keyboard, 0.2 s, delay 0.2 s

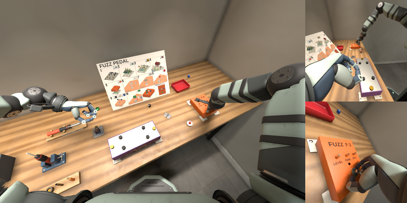R 356 604 419, 1 100 0, 64 0 77, 15, tips 14 20 91, 14 59 92, 5 36 62, -8 34 55. L -241 414 226, 51 66 -56, -75 1 -66, 0, tips 14 -33 90, 17 -42 92, 6 -37 57, -8 -35 51. Base. Head 0 52. Camera 646, 0 79 62, 100 0 0

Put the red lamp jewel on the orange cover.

R> a1 r9
